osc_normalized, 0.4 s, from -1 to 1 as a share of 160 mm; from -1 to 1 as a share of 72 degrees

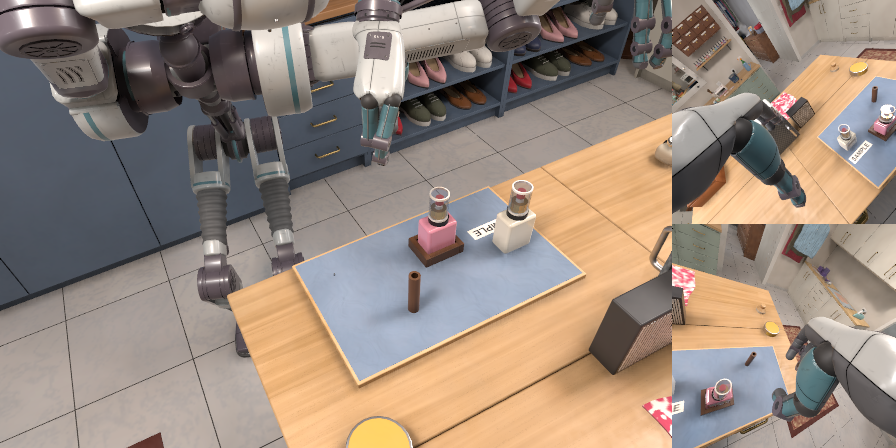R 520 331 1146, 2 0 -100, 93 -36 2, 38, tips 22 18 143, 22 98 145, 9 55 93. L 457 698 1234, 0 0 -100, -100 0 0, 119, tips 21 14 152, 30 -130 154, 6 -130 154. Camera 1145 214 1606, -71 3 -70, 13 99 -8

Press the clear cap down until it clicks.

[-0.003, -0.039, 0.015, 0.000, 0.000, 0.000, 0.36, 0.000, 0.000, 0.000, 0.000, 0.000, 0.000, 0.000, 0.000, 0.000, -0.006, 0.003, 0.000, 0.000, 0.000, 0.000, -1.00, 0.000, 0.000, 0.000, 0.000, 0.000, 0.000, 0.000, 0.000, 0.000]
